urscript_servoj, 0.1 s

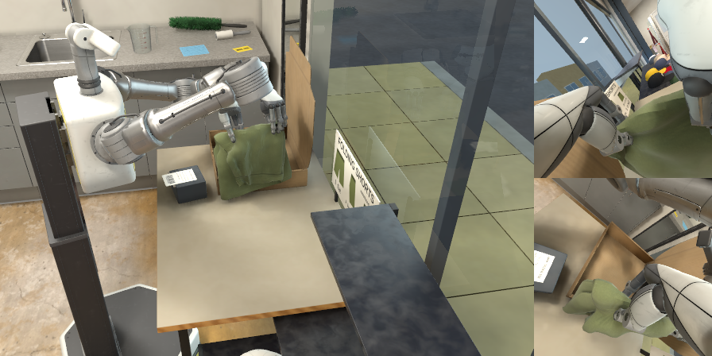R joints 112 51 -98 116 -92 57 -153, 487 -49 240, 7 -38 -92, 52 80 -30, 2, tips 17 40 133, 24 59 136, 3 57 136, -11 52 130. L joints 60 27 -35 101 86 -65 -18, 628 -86 258, 1 -39 -92, -6 92 -39, 3, tips 16 -36 134, 26 -56 136, 6 -55 137, -12 -53 133. Torso joints 755. Base. Camera -77 -1499 1139, 35 74 -57, 90 -43 0
servoj([1.9625, 0.8871, -1.7057, 2.0304, -1.6005, 0.9945, -2.6750]) # right
rq_move(250) # right
set_thumb([0.017, 0.040, 0.133]) # right
set_index([0.024, 0.059, 0.136]) # right
set_middle([0.003, 0.057, 0.136]) # right
set_ring([-0.011, 0.052, 0.130]) # right
servoj([1.0491, 0.4768, -0.6137, 1.7621, 1.5043, -1.1323, -0.3071]) # left
rq_move(248) # left
set_thumb([0.016, -0.036, 0.134]) # left
set_index([0.026, -0.056, 0.136]) # left
set_middle([0.006, -0.055, 0.137]) # left
set_ring([-0.012, -0.053, 0.133]) # left
set_torso([0.755])
set_base([0.000, 0.000, 0.0000])

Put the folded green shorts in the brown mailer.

servoj([1.9630, 0.8943, -1.7058, 2.0372, -1.6021, 0.9934, -2.6737]) # right
rq_move(255) # right
set_thumb([0.023, 0.083, 0.109]) # right
set_index([0.020, 0.033, 0.122]) # right
set_middle([0.006, 0.042, 0.127]) # right
set_ring([-0.011, 0.048, 0.129]) # right
servoj([1.0525, 0.4740, -0.6166, 1.7627, 1.5002, -1.1325, -0.3015]) # left
rq_move(255) # left
set_thumb([0.023, -0.083, 0.109]) # left
set_index([0.018, -0.029, 0.122]) # left
set_middle([0.005, -0.037, 0.127]) # left
set_ring([-0.011, -0.051, 0.132]) # left
set_base([0.011, 0.036, -0.0003])
